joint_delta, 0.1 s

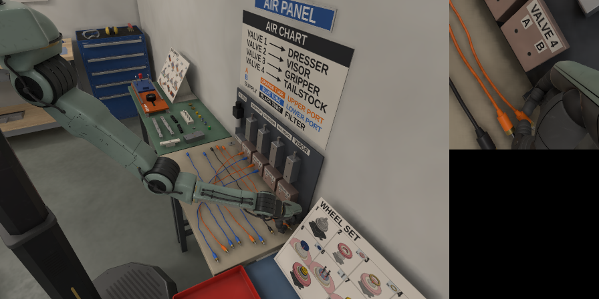R joints 57 36 46 32 -51 -73, 548 -551 5, 6 -26 -96, 100 -4 7, 0, tips 22 41 128, 25 67 130, 8 53 76, -13 51 68. Torso joints 744. Base. Camera -123 -789 889, 61 52 -60, 65 -76 1

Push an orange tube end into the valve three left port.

R502454597481455532499t501504499i500498500m500500501r500501500 B500500500
